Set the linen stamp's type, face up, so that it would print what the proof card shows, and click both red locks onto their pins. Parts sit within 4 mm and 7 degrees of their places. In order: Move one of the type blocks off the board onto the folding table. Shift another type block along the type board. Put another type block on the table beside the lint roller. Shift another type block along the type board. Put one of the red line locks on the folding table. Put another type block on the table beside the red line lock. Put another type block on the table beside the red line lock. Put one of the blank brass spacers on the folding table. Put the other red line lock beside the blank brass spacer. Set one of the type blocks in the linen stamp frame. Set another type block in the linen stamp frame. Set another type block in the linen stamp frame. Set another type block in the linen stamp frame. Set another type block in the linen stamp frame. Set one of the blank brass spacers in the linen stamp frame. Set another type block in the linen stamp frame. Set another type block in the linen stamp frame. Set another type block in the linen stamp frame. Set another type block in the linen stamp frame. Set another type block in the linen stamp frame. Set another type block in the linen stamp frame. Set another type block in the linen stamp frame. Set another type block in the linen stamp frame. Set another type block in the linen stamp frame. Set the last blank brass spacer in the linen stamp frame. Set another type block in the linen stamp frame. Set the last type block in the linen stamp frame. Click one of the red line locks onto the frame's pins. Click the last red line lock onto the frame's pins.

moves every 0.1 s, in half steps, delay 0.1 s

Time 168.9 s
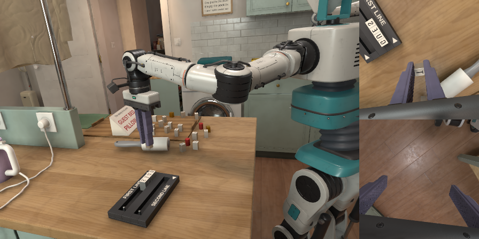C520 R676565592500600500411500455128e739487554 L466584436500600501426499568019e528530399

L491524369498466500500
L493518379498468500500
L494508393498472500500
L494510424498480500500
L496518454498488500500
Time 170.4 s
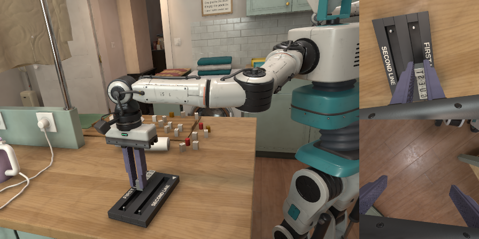C520 R676565592500600500411500455128e739487554 L464597400500600500408500539019e538534391

L501514504
L500508502
L500504502
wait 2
L500500502500500500511
hold
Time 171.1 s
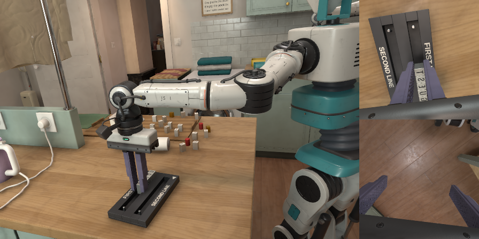C520 R676565592500600500411500455128e739487554 L464600400500600500408500539019e539535391

hold
hold
hold
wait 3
L500478500
L502460502500502500500
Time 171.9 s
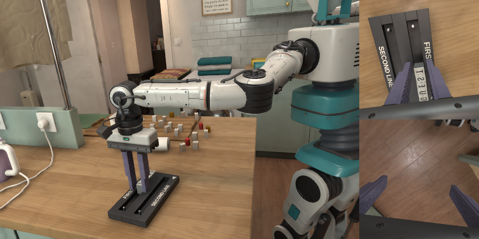C520 R676565592500600500411500455128e739487554 L464600400500600500408500539030e539535390

L514462516500506500500
L527476531500510500500
L545488558500518500500
L564496580502526498500e529510484
L576500596502530498500e528514486
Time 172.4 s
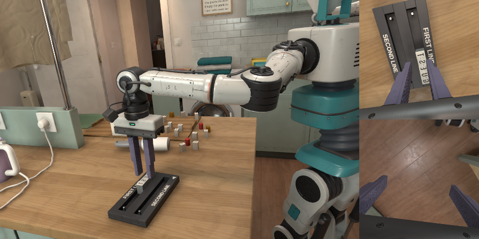C520 R676565592500600500411500455128e739487554 L470592407499600500412499547030e542533388

L580502606502532500500e522510489
L579502610502534498500e507506496
L577500611502534498500e491504506
L571500614502534498500e476500513
L568502617502534498500e460496523
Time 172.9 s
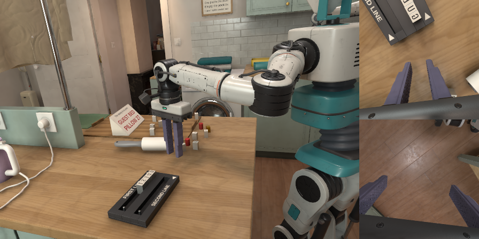C520 R676565592500600500411500455128e739487554 L491592436499600500430500571030e546535386

L562502620502534498500e444492534
L558500621502534498500e432492547
L554500621502534500500e423484561
L551500624502534500500e416480577
L547500627502534498500e412478596
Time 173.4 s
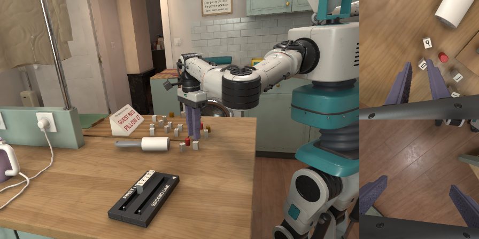C520 R676565592500600500411500455128e739487554 L507592468499600500456500590030e530533397

L543498626502534498500
L539498618502532500500
L535496607502528500500
L523496579502520500500
L512498548502512500500
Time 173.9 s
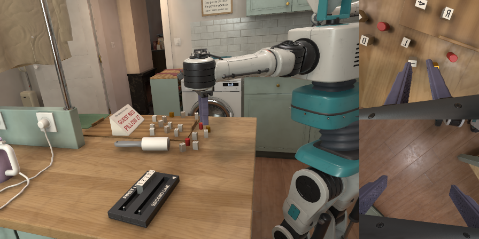C520 R676565592500600500411500455128e739487554 L519592500500600499485501599030e510526426

L507500521
hold
hold
hold
hold
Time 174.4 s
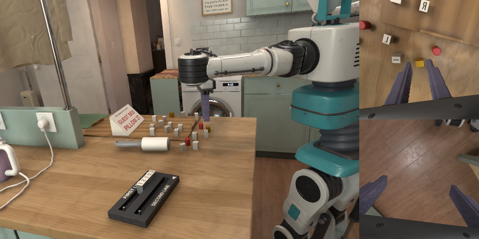C520 R676565592500600500411500455128e739487554 L521591507500600500491500600030e508525433

L500514500
L502530500
L500542500
L500546500
L500532500
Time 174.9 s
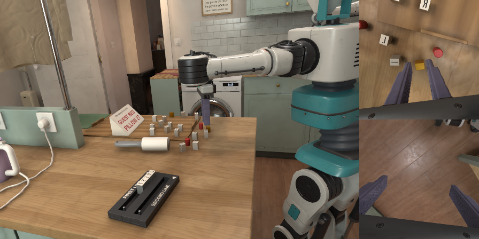C520 R676565592500600500411500455128e739487554 L522597506500600500491500600030e508526433

L500516500
hold
hold
L500500502500502500470
hold
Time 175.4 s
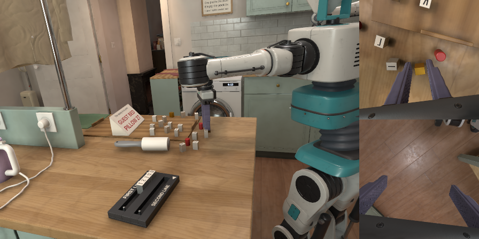C520 R676565592500600500411500455128e739487554 L521602506500600500491500600030e508527433

hold
hold
hold
hold
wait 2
L500480498
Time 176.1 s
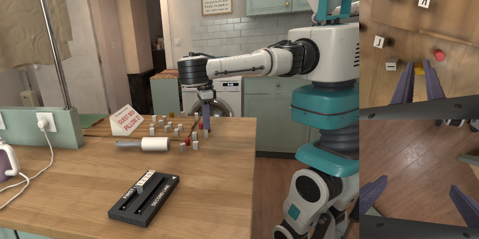C520 R676565592500600500411500455128e739487554 L522602507500600500491500600019e508527433

L499458496500498500500
L494438489500496500500
L487432476500494500500
L473456449500486500500
L459486423500478498500
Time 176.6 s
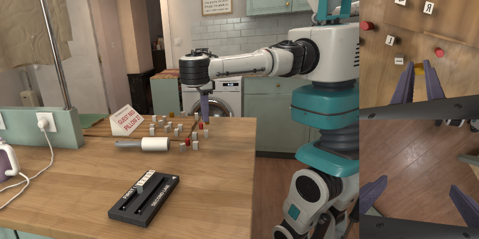C520 R676566593500600500411500455128e739487554 L520590504500600500489499599019e509526429

L449498403500474498500
L445500393498470500500e558526408
L442500390498468502500e563532413
L442502390498470500500e562526428
L441502388498470500500e562522438
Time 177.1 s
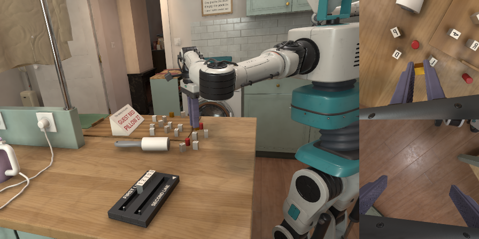C520 R676565592500600500411500455128e739487554 L506588478500600501464499593019e523531405

L439500388498468500500e558512447
L440500390498468500500e550490457
L440500390498470500500e542486467
L440498390498470502500e534496476
L439500388498470502500e529502482
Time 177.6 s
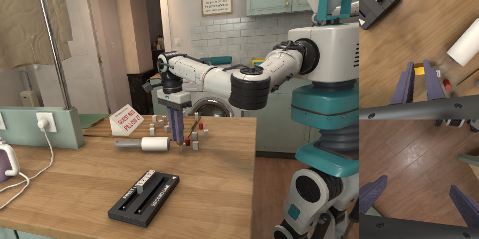C520 R676566592500600500411500455128e739487554 L490588447501600501438500579019e538533391

L439500388498470502500e520502488
L440500390498468500500
L440500390498468500500
L440500392498470502500
L444498401498472502500
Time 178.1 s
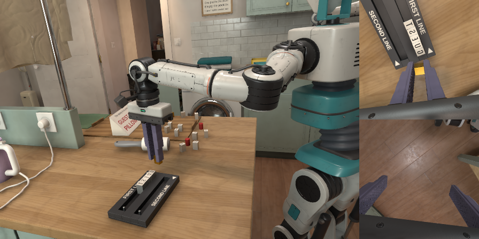C520 R676565592500600500411500455128e739487554 L474588417501600501418500557019e542532388

L451500414497476503500
L465510440496484501500
L476518464498490500500
L486514484
hold
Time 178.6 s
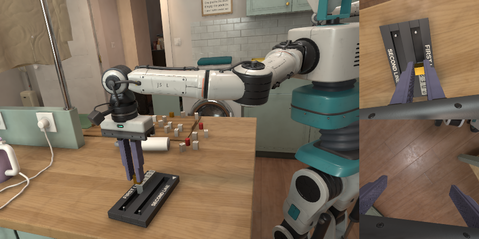C520 R676565592500600500411500455128e739487554 L463590396501600500408501540019e537530391

hold
hold
hold
hold
L500514502
L500526502e504514499
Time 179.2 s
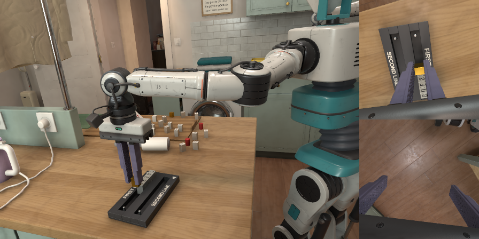C520 R676565592500600500411500455128e739487554 L462591396500600500408500540019e537531391

L500528500e504514499
L500524500e504508499
L500522502e504506499
L501518504e504506499
L501512504e504504499
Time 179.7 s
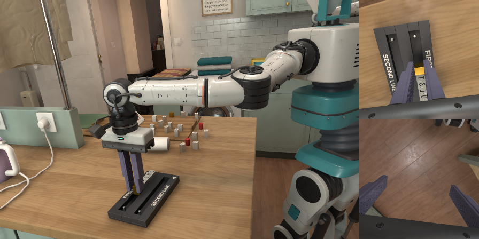C520 R676566592500600500411500455128e739488554 L462598396500600500408500540019e537533391

L500510502e504502499
Le500506502
hold
hold
hold
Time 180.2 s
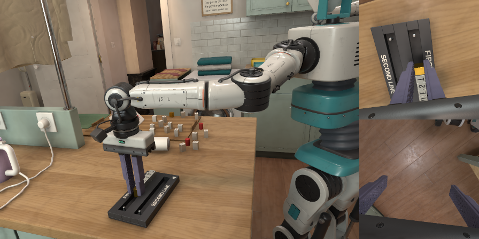C520 R676565592500600500411500455128e739487554 L462600396500600500408500540019e537534392

L500500500500500500511
hold
hold
hold
hold
hold
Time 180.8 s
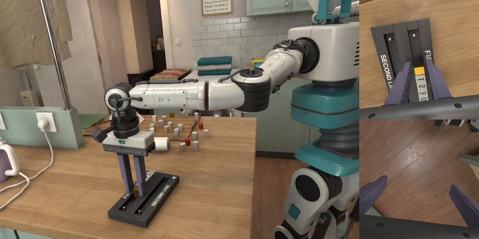C520 R676565592500600500411500455128e739487554 L462600396500600500408500540030e537534392

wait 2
L500480500
L503462503
L515462515
L531474532
L554486560
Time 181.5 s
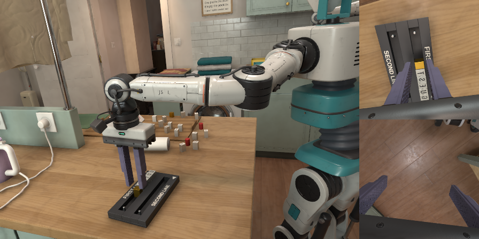C520 R676565592500600500411500455128e739487554 L464594398500600500408500540030e538533391

L575496582
L586500598
L588500606e530514486
L580500610e511514496
L570500610e495508503
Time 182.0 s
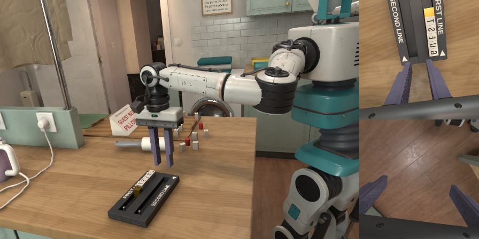C520 R676566592500600500411500455128e739487554 L483592420499600499408499540030e549535385

L558496610e476500511
L546488611e454498524
L530480610e438496536
L515474609
L499480609
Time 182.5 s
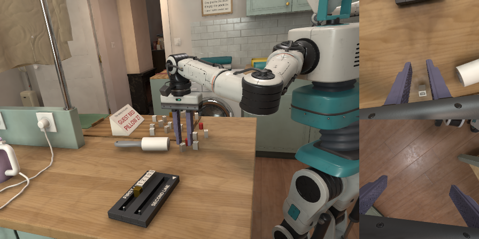C520 R676565592500600500411500455128e739487554 L498589450499600499408500540030e540535390

L484492608
L467498605
L455500606
L438500605
L426502606
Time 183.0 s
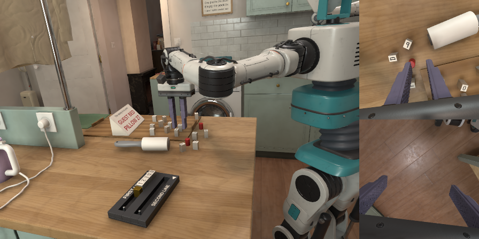C520 R676565592500600500411500455128e739487554 L492587479501600499408501539030e518528410

L416506606
L407514603
L408520595e472490620
L413524582e485490612
L435512559
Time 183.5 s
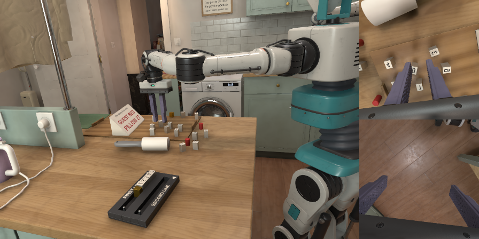C520 R676565592500600500411500455128e739487554 L470590508502600499408502539030e506524443

L458504535
L479500515
hold
hold
L498498498500498502500
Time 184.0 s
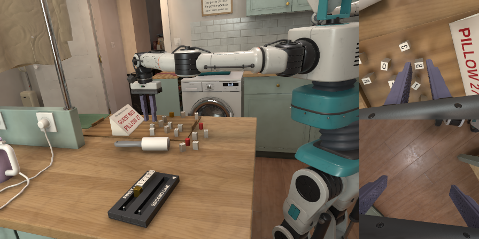C520 R676565592500600500411500455128e739487554 L460592517501600500408501540030e505524457

hold
hold
L502514500500502500500
L502530502
L502536500
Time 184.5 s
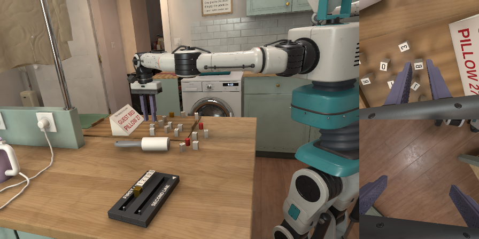C520 R676565592500600500411500455128e739487554 L460592517500600500408500539030e505524457

L500534500
L500522500
L500512500
hold
hold
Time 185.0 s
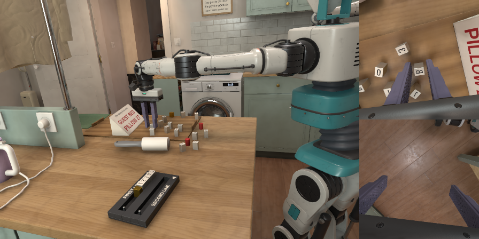C520 R676565592500600500411500455128e739487554 L460600517500600500408500540030e505527457

L500500500500500500470
hold
hold
hold
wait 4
L500478500
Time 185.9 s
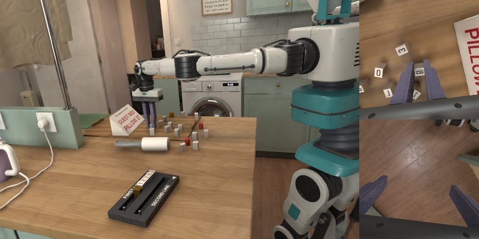C520 R676565592500600500411500455128e739487554 L460600517500600500408500540019e505527457

L501454496
L501430475
L502424451
L501446416
L499478388
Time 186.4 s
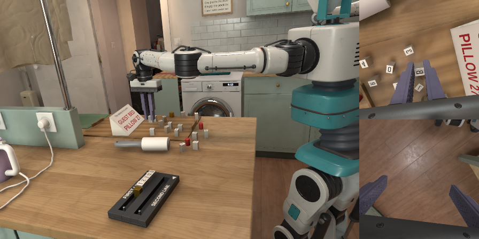C520 R676566593500600500411500455128e739487554 L460586512500600500408499540019e505523451

L500494373
L501500369
L502500367
L502500367
Re500502500 L500500365e542524419
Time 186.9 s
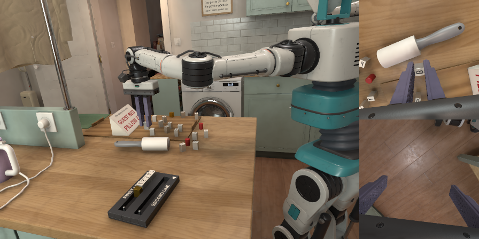C520 R676565592500600500411500455128e739487554 L460583478500600500408499540019e511526423

L500500365
L501502369
L500504367
L502514365
L500524365e546518456
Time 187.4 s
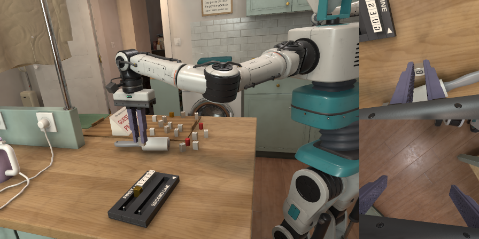C520 R676565592500600500411500455128e739487554 L460584441500600500408500540019e524531403

L500520367
L501512369
L500504375
L499502390
L499510420
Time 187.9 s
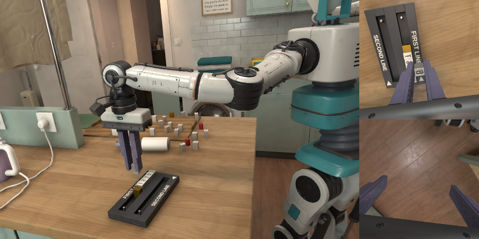C520 R676565592500600500411500455128e740487554 L461588404500600501408500540019e534533394

L500518451
L499514478
hold
hold
hold
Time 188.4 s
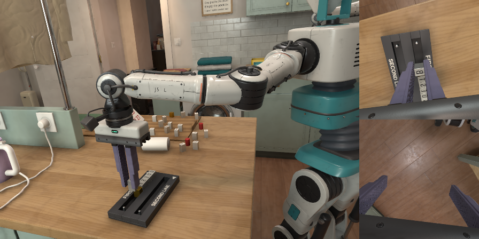C520 R676565592500600500411500455128e739487554 L461591392500600500408500540019e535533393

L498512502
L500524502
L500528502
L500524502
L500520502
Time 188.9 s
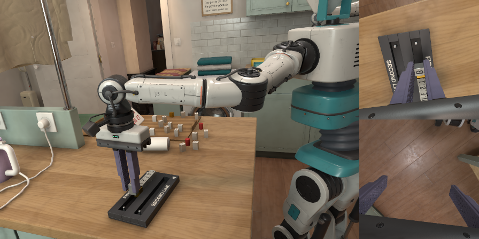C520 R676565592500600500411500455128e739487554 L461595392500600500408500540019e535534393

L501518504e502516502
L500516502e500514502
L500510502e500504500
L500504502
hold
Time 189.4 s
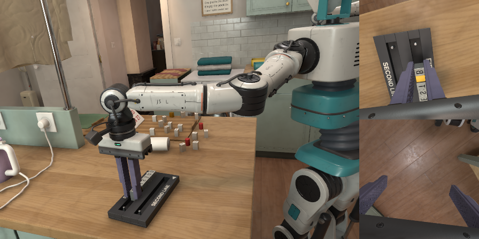C520 R676566592500600500411500455128e739487554 L461600393500600500408500540019e536536393

hold
L500500502502500500511
hold
hold
hold
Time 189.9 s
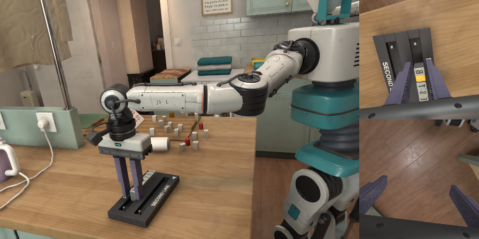C520 R676565592500600500411500455128e739487554 L461600393500600500408500540030e536537393

hold
hold
L500480500
L502462502
L515464513498502500500
L529474531498504500500
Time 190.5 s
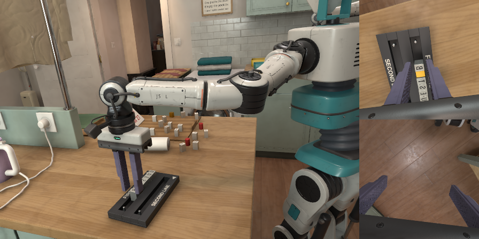C520 R676565592500600500411500455128e739487554 L461595393500600500408500540030e536535393

L549486557500506498500
L570496579502510498500
L581500593502512500500e549498471
L585500603502512500500
L584500607502512498500
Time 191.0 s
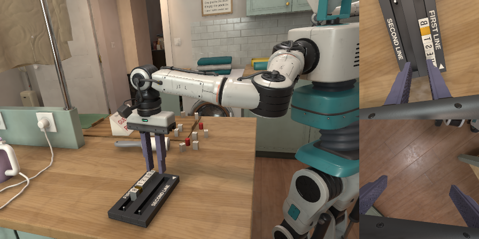C520 R676566592500600500411500455128e739487554 L478592413499600499412499547030e546536386

L578502608502514498500e509480494
L570502610502514498500
L562502610502514498500
L552502612502514498500
L542502612502512498500e442500533
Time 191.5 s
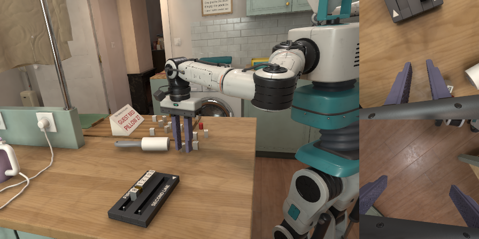C520 R676565592500600500411500455128e739487554 L497592442499600499419500558030e547532385

L530500612502512498500e428498546
L520500612502514498500e422492555
L509500611502514500500e420490568
L497500613502514500500e419490583
L485500614502514500500
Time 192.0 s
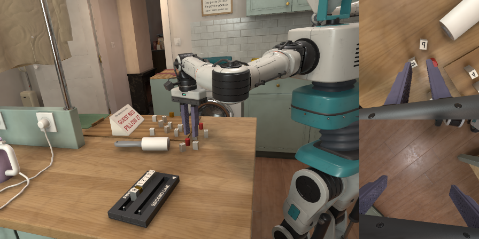C520 R676565592500600500411500455128e739487554 L504592473500600499427500568030e528530399

L475500614502514500500
L467500613502512500500
L457500613502512500500
L447500616502514502500
L439500615502514502500
